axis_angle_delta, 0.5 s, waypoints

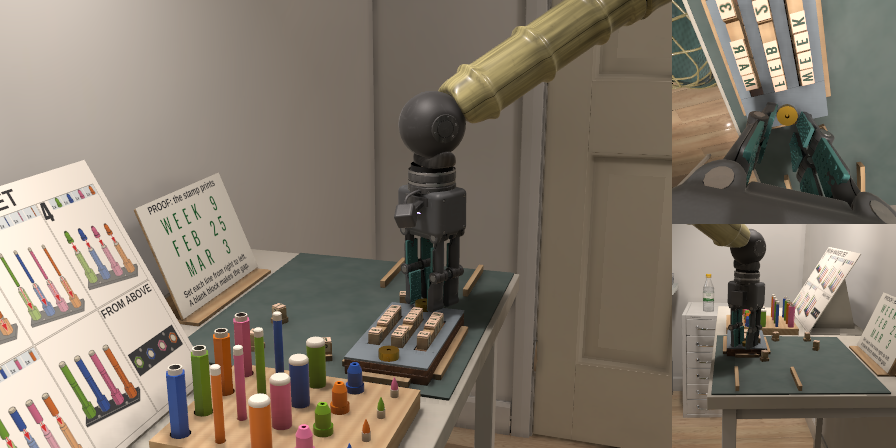R 656 49 830, -1 0 -100, 99 16 -1, 29. Camera -220 688 1236, 84 -47 -27, -49 -87 -3

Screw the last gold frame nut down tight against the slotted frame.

position: 1.1 1.0 0.0; rotation: 0.01 0.00 1.00 59.1
